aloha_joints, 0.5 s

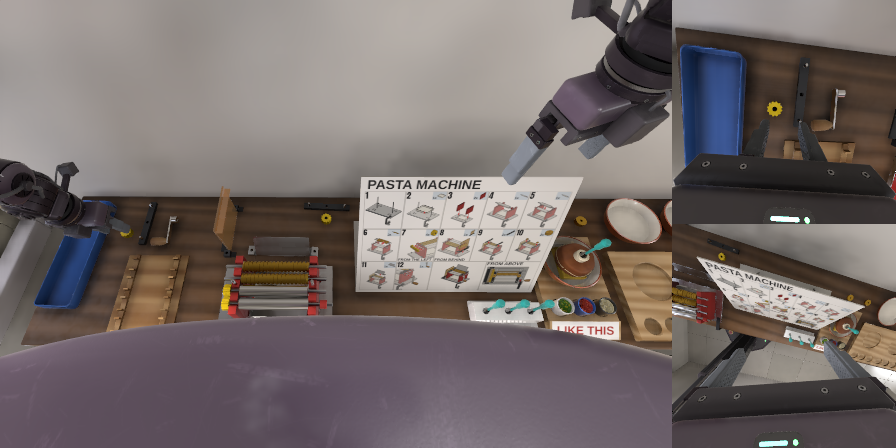R joints 156 58 -137 126 -83 32 126, 377 -276 438, 0 0 -100, 34 -94 0, 110. L joints 78 68 -123 68 -35 14 98, 459 532 72, 17 -8 -98, -1 -100 8, 40. Torso joints 927. Base. Head 0 63. Camera 118 1 767, 45 0 -89, 0 -100 0
[1.359, 1.186, -2.152, 1.179, -0.619, 0.252, 1.709, 0.36, 2.720, 1.010, -2.384, 2.197, -1.456, 0.557, 2.203, 1.00, 0.927, 0.000, 0.000, 0.000, -0.001, 1.099]

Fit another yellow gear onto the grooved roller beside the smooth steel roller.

[1.321, 1.122, -2.155, 1.105, -0.602, 0.206, 1.715, 0.36, 2.722, 1.012, -2.384, 2.200, -1.458, 0.557, 2.203, 1.00, 0.927, 0.000, 0.000, 0.000, -0.001, 1.098]
